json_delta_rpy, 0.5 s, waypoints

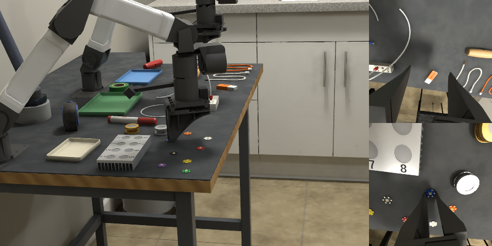R 429 -145 12, 1 0 -100, -36 93 0, 19. L 396 295 119, 1 0 -100, 1 100 0, 75. Camera 793 -1476 501, -23 92 -32, 97 22 -5

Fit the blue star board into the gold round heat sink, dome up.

{"right": {"position": {"x": -7.8, "y": -0.4, "z": 22.5}, "rotation": {"roll": 0.2, "pitch": -0.5, "yaw": 1.4}, "grip": 0.23}}
